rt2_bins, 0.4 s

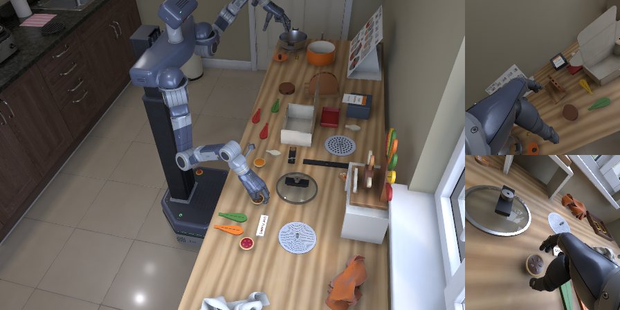R 476 -434 40, 0 0 -100, 90 -43 0, 66, tips 15 5 124, 24 85 125, 6 89 125, -10 40 66, -21 39 60. L 413 374 381, 0 0 -100, -100 0 0, 96, tips 15 12 123, 24 -105 124, 6 -106 125, -10 -40 66, -22 -39 60. Base. Camera 732 -1437 1279, -24 68 -69, 96 25 -8

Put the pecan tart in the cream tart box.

0 128 128 116 128 128 128 140 128 132 128 128 125 128 128 122 128 128 128 128 128 128 128 128 128 128 128 128 128 0 128 128 128 128 128 128 128 128 128 128 128 128 128 128 128 128 128 128
